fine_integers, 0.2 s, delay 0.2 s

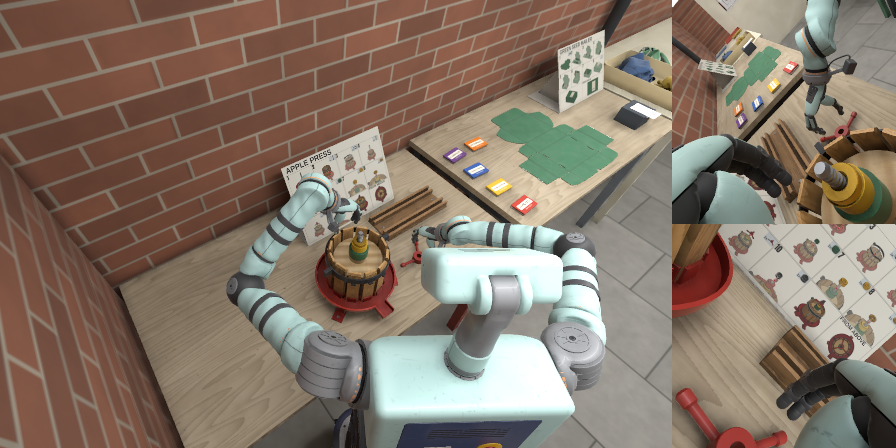R 576 -99 75, 0 -1 -100, 83 55 -1, 55, tips 13 6 104, 18 73 105, 4 73 105. L 483 178 302, 0 -1 -100, -60 80 -1, 53, tips 13 -6 105, 18 -72 105, 3 -72 105. Base. Camera -179 249 1092, 64 -4 -76, -3 -100 3
57614,-9890,7545,14819,27685,-130,5456,1291,589,10418,1777,7301,10533,369,7308,10532,48339,17758,30173,-9930,29790,-116,5267,1314,-641,10457,1775,-7168,10511,345,-7168,10502,0,0,0

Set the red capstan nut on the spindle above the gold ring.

57521,-9733,6704,14692,27801,-11,5432,1298,556,10418,1779,7319,10533,368,7289,10530,50192,28744,31503,-13978,28105,-31,5338,1322,-625,10455,1794,-7189,10497,349,-7193,10505,6,-8,-3
